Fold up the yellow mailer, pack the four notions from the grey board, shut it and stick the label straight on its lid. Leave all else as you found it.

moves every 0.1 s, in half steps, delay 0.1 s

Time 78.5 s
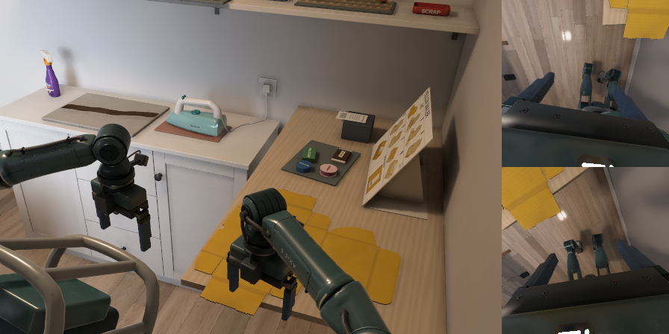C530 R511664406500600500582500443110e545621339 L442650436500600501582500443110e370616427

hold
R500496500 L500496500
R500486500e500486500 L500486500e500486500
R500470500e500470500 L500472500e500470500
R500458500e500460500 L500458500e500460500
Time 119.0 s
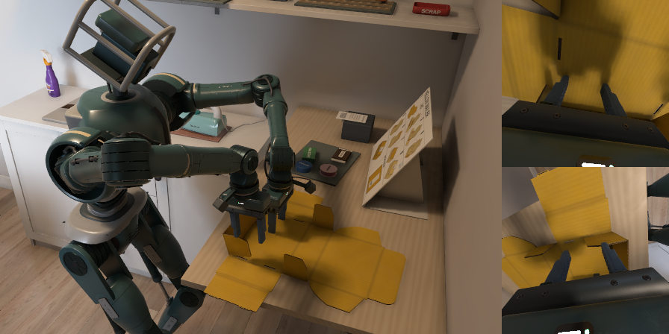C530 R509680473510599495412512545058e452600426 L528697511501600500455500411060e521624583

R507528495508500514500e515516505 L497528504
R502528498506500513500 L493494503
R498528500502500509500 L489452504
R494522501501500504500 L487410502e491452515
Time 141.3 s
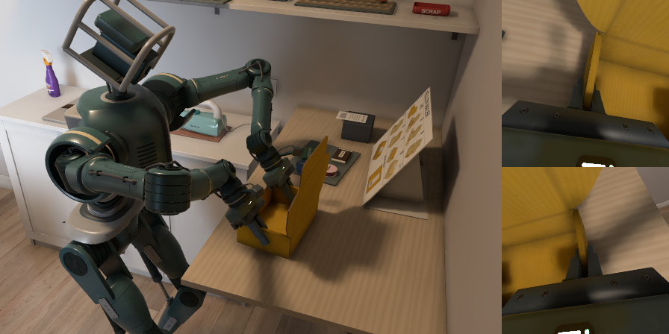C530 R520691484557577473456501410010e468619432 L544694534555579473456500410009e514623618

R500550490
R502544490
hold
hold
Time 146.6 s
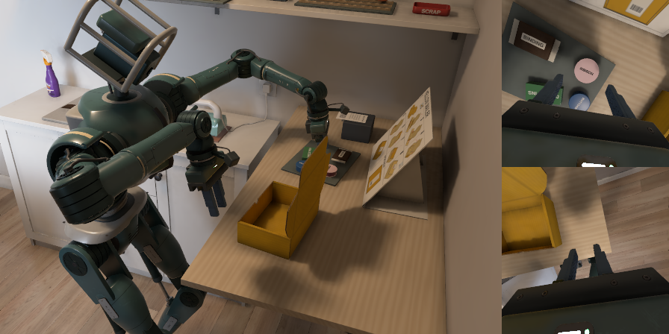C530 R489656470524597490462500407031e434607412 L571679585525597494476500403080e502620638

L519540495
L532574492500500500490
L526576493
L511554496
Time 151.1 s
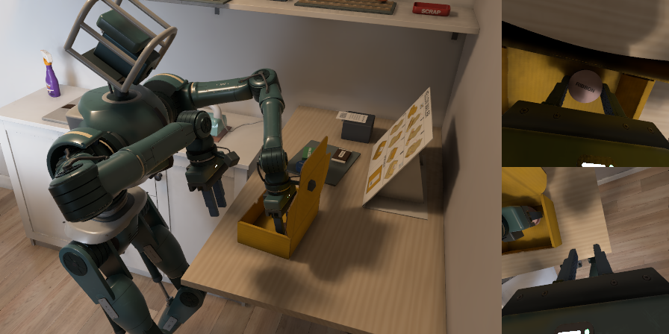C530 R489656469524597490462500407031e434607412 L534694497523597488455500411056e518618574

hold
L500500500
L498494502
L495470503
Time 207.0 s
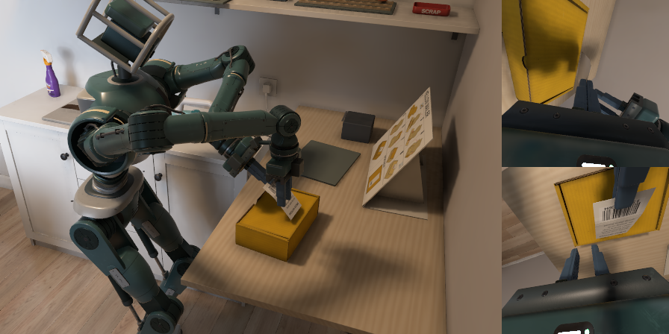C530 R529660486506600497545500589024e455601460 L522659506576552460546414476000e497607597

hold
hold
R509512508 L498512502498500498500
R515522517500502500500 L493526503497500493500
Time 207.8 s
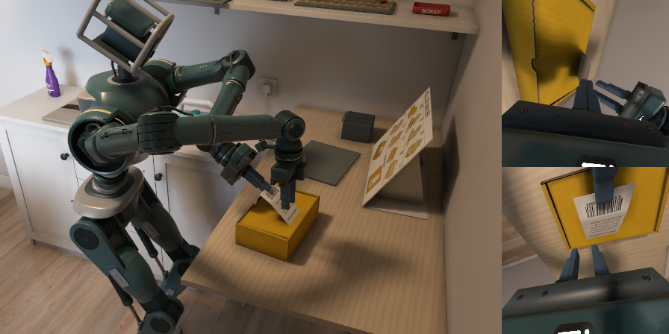C530 R533666490506600497545500589024e460603463 L520665506577547458541412477000e498610595

R519528520 L491532504
R518526522 L489532506
R518526522500502498500 L489532506
R517526519 L491530504
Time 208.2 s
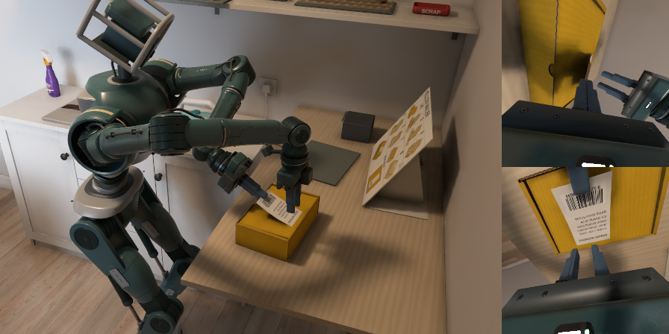C530 R537672494506600497546500589024e465605466 L518672507578546458540411478000e498614593

R510530512500502500500 L493518503
R505534505
R500536500 L500500500
R500534498
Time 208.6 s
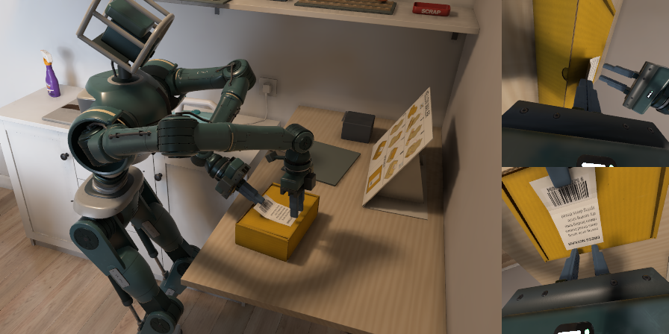C530 R539678497506600497548500588024e468608469 L517676508578546458540411478000e499616592

R498522498
hold
hold
L500498500500500500510
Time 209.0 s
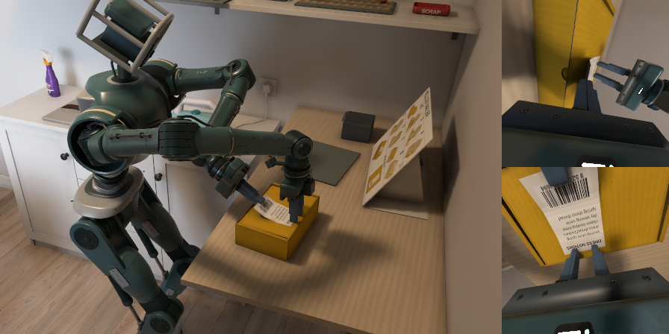C530 R539682497507600497547500588024e469610468 L517676508578545458540411478000e499616592

L500496500
L500496500
L496496501
L468494516
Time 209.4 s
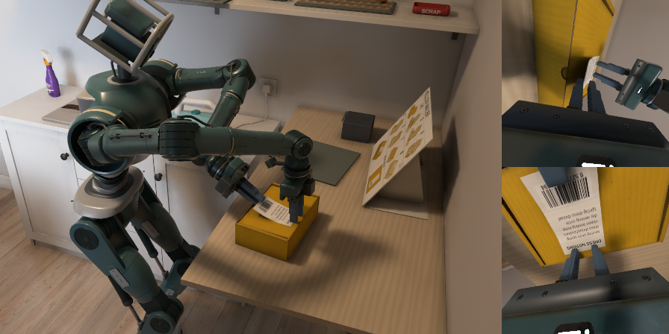C530 R539682497507600497547500588024e469610468 L516675508578545457540411478010e499616592

L441498532e494484499
L443524530501500504500
R498510500 L464550518503500507500
R487512506 L493558505503498507500
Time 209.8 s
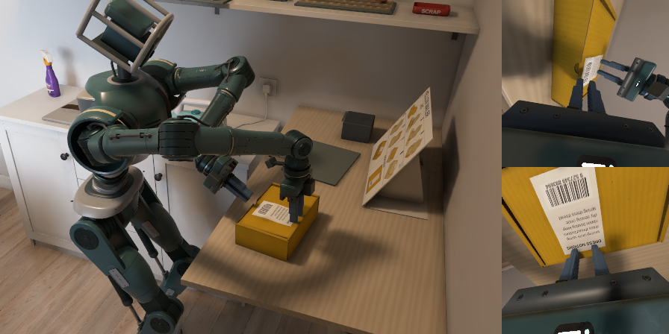C530 R539682497507600497547500588024e469610468 L507677513578546457541411478010e498614592

R473512511 L511548494503500505500
R466512516 L512526492
R464514518 L507510497
R466514518e489488494
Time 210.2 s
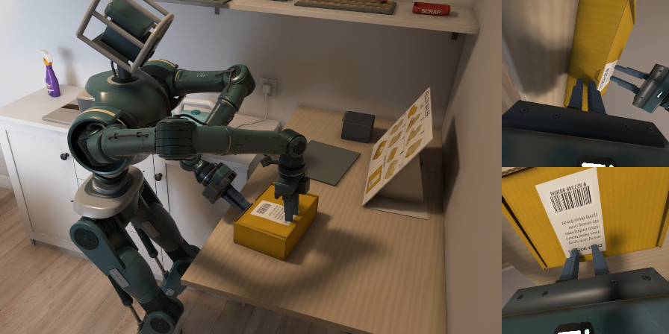C530 R535682499507600496547500588024e467608467 L507686513576549458543413476010e498620590

R464514518
R462514519
R462514517
R464514518
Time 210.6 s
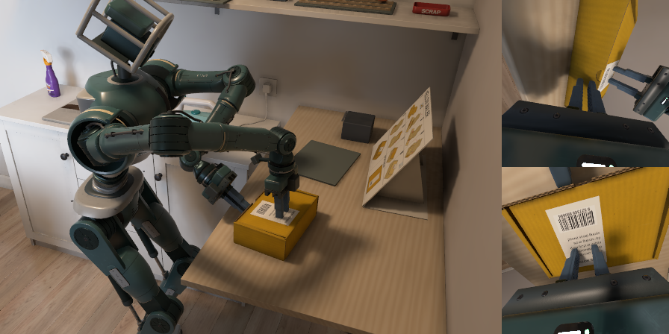C530 R529682503508600496547500588024e464605465 L507686513576550458543413476010e499620590

R462514517
R462514517
R460514519e492506488
R459514521e493514484
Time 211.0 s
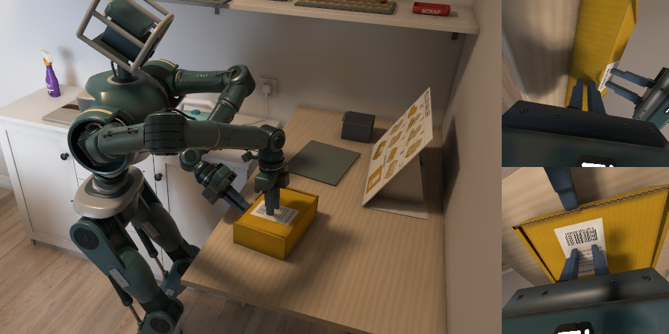C530 R523682506508600496547500588024e462604464 L507686513576550458544413476010e499620590

R462514517e494512487
R473514511
hold
hold
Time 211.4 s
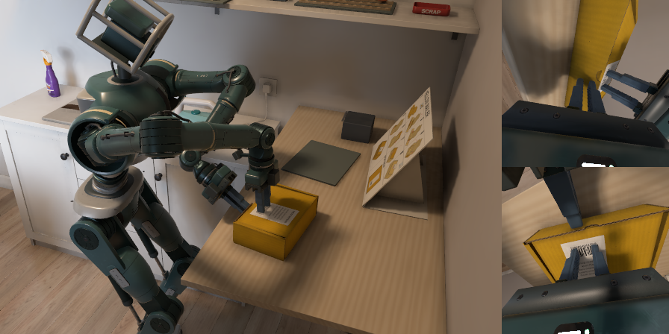C530 R517682509508600496547500588024e460605462 L507686513576550458544413476010e499620590

hold
R489474502 L502474531
R486436497501500504540 L500450563502498502540
R488414479502500500540 L503444570508498514540
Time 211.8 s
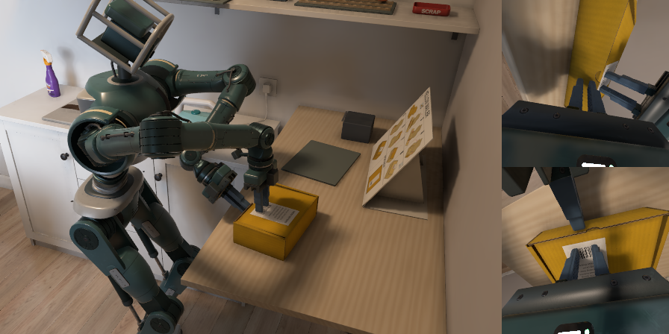C530 R516681509506600496547500588024e460604462 L507684515576550459544413476010e499618592

R484424456500500500540 L512448557512500523540e507444583
R482440435500500500540 L522450545515500529540
R481452425 L526448544516500532540
R480458421 L528446544516500532540
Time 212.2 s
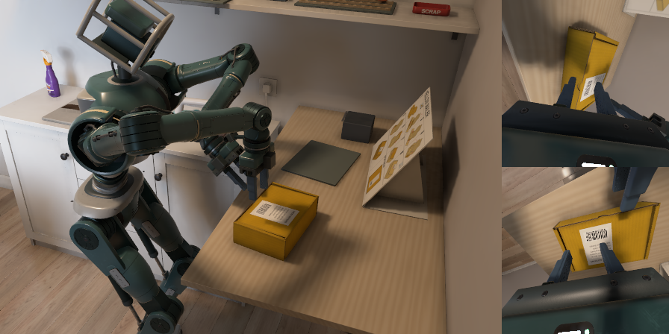C530 R513664500507600497547500588058e450600456 L510673528568563464556423470040e501607610

R482460421e451504468 L527448542516500532500
R483462426e456502475 L526454537515500529500
R486466434 L524458535513502527500
R490478457 L516472525509502518500
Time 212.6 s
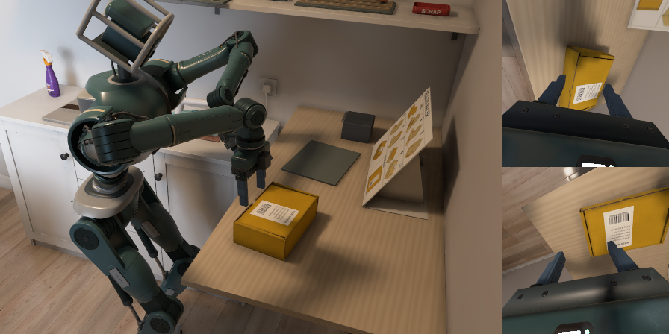C530 R509655484507600497547500588080e439602449 L516661537552581472571441462076e500601625

R496488477 L508486514504500509500
R498494489 L503496505
R498498498500500500500
L502500500
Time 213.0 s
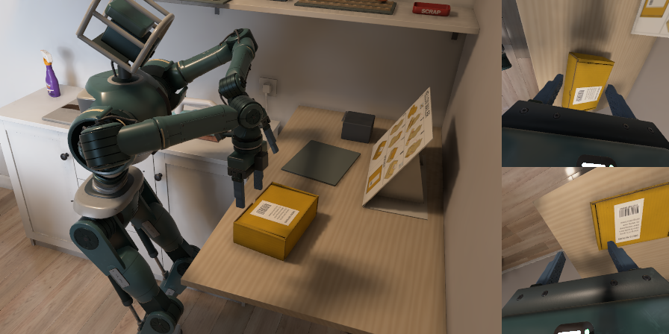C530 R507652477506600497548500588080e436603447 L518657541544587476576450459080e500601628

hold
hold
hold
hold
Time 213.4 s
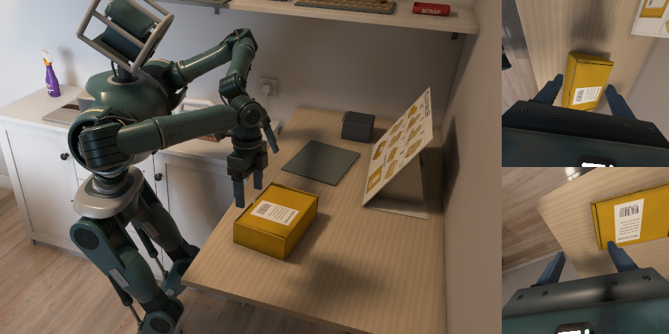C530 R507652477506600497547500588080e435603447 L518657541544586476576450459080e500601628

hold
hold
hold
hold
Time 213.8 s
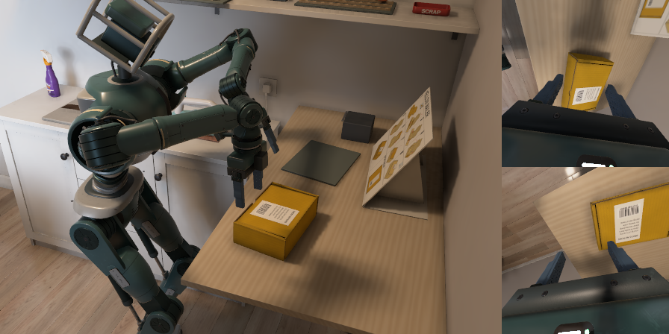C530 R507652477506600497547500588080e435603447 L518657541544586476576450459080e500601628

done
